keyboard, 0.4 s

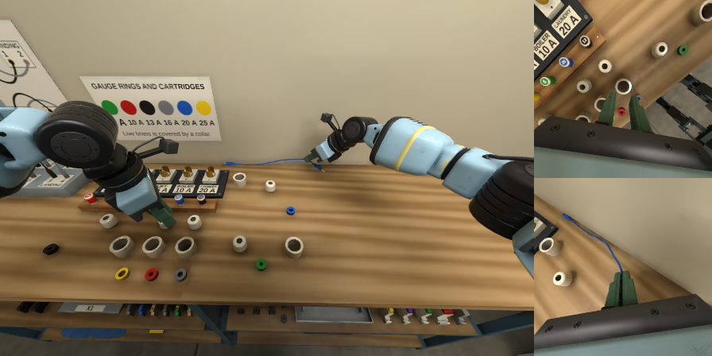R 152 390 545, -47 76 44, 69 0 73, 2. L -216 325 240, 14 99 9, 57 -1 -82, 23. Base. Head 0 42. Camera 472, 0 67 74, 100 0 0

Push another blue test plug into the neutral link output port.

R> x2 B -2 -63 0.0
